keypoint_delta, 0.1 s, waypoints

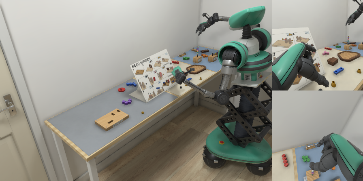R 536 694 2238, -52 86 -5, -12 -1 99, 37, tips 15 11 125, 15 83 126, 6 44 75, -10 40 66, -21 39 59. L 300 839 1701, 37 64 67, 41 54 -74, 72, tips 15 12 123, 16 -105 124, 6 -43 75, -10 -40 66, -21 -39 60. Base. Camera 1773, -3 50 87, 100 6 0

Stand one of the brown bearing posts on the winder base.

R495529547553523502547521510t500500500i500500500m500500499r501500500l500500500 L500500499497498503501503497t500500500i500500500m500500501r500501500l501500500 B500499500
